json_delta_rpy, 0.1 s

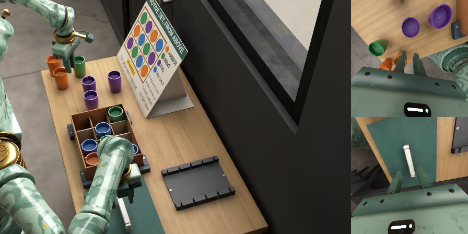R 388 -342 115, 1 0 -100, 99 -15 1, 40. L 452 254 129, 0 -1 -100, -72 -70 1, 20. Base. Camera 132 -1102 1258, 34 61 -71, 88 -47 2

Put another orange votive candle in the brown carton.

{"left": {"position": {"x": -2.3, "y": 22.4, "z": -0.2}, "rotation": {"roll": -0.5, "pitch": -0.3, "yaw": 0.1}}}
